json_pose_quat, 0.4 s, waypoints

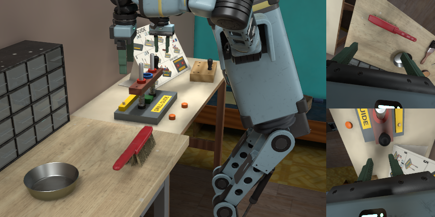R 381 -312 238, -1 1 -100, 99 -15 -1, 40. L 409 438 404, 0 0 -100, 0 100 0, 110. Base. Camera 181 1633 786, 9 -91 -40, -99 -10 0
{"right": {"position": [0.381, -0.312, 0.238], "rotation": [0.004, -0.757, -0.653, 0.000], "gripper": 0.040}, "left": {"position": [0.409, 0.438, 0.404], "rotation": [0.000, 0.001, -1.000, 0.001], "gripper": 0.110}, "base": [0.000, 0.000, 0.000]}

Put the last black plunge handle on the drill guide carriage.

{"right": {"position": [0.322, -0.391, 0.220], "rotation": [0.001, -0.575, -0.818, 0.003], "gripper": 0.043}, "left": {"position": [0.408, 0.438, 0.404]}}
